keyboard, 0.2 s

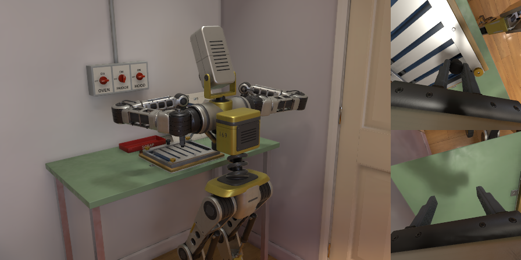R 261 524 1954, 0 100 0, -78 0 -62, 80. L -78 533 1695, -1 100 0, -13 0 -99, 24. Base. Camera 652, -1 27 96, 100 3 0

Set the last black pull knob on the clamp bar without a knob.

L> d37 w8 x24
